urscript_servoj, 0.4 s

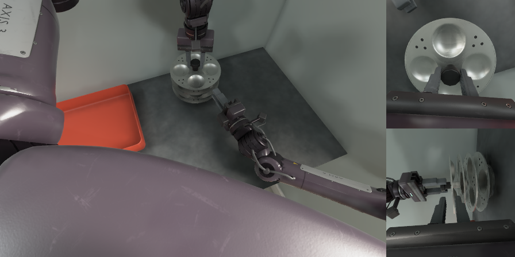R joints 45 39 -100 107 39 -9 -44, 486 66 883, 69 73 -2, -1 -1 -100, 17. L joints 106 26 -116 76 -75 19 153, 575 172 905, 0 0 -100, -24 97 0, 34. Torso joints 678. Base. Camera 115 21 1367, 41 14 -90, 33 -94 0
servoj([0.7870, 0.6809, -1.7452, 1.8674, 0.6775, -0.1623, -0.7713]) # right
rq_move(216) # right
servoj([1.8550, 0.4485, -2.0192, 1.3232, -1.3149, 0.3233, 2.6714]) # left
rq_move(175) # left
set_torso([0.678])
set_base([0.000, 0.000, 0.0000])

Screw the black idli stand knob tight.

servoj([0.7877, 0.6811, -1.7446, 1.8670, 0.6764, -0.1624, -0.7698]) # right
servoj([1.9242, 0.4148, -2.1537, 1.3506, -1.2095, 0.4075, 2.0008]) # left
rq_move(255) # left
set_base([0.000, 0.000, 0.0003])
